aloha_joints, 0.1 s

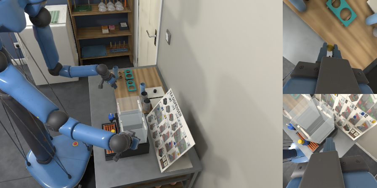R joints 17 43 59 42 -99 -82, 689 -246 266, 19 63 -75, 96 -29 0, 0. L joints 4 -7 107 -18 -86 50, 445 307 96, 23 32 -92, 82 -58 0, 21. Torso joints 780. Base. Camera 785 -861 1194, -8 71 -70, 99 14 3
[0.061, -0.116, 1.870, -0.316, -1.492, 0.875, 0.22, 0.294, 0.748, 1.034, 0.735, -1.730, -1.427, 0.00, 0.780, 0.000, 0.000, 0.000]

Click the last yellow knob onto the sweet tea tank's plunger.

[-0.068, -0.113, 1.928, -0.310, -1.550, 0.851, 0.00, 0.230, 0.753, 1.087, 0.790, -1.761, -1.372, 0.00, 0.780, 0.000, 0.000, 0.000]
